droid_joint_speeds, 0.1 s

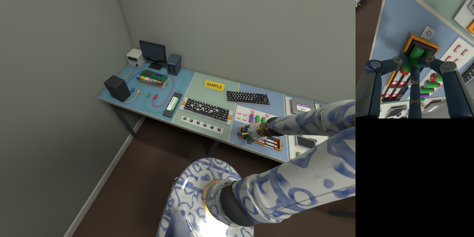R joints 42 19 27 138 -32 6 16, 435 -92 36, 34 -1 -94, 94 -4 34, 17, tips 0 -23 146, 12 7 145, -10 7 145. Torso joints 484. Camera 4 176 691, 49 19 -85, 36 -93 0

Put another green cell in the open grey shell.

[0.05, -0.01, 0.03, 0.02, 0.01, 0.00, -0.02, 0.76, 0.000, 0.000, 0.000, -0.011, -0.005, -0.003, 0.000, 0.000, 0.000, 0.000]
